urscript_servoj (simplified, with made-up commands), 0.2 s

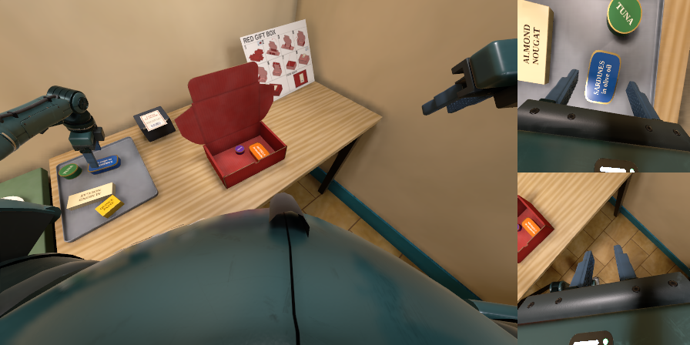R joints 87 70 -55 126 84 -100 43, 420 -290 348, 48 0 -88, 15 -98 8, 33. L joints 62 65 -71 55 66 -85 112, 433 637 67, -17 28 -94, 86 51 -1, 78. Torso joints 396. Base. Head 7 55. Camera 101 9 533, 58 7 -81, 12 -99 0
right: servoj([1.5127, 1.2146, -0.9653, 2.2044, 1.4685, -1.7440, 0.7476])
right: rq_move(177)
left: servoj([1.0902, 1.1310, -1.2477, 0.9588, 1.1560, -1.4873, 1.9537])
left: rq_move(73)
set_torso([0.396])
set_base([0.000, 0.000, 0.0000])
set_head([0.1225, 0.9522])

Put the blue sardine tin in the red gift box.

left: servoj([1.0389, 1.1032, -1.2470, 0.9110, 1.1589, -1.4235, 1.9479])
left: rq_move(60)
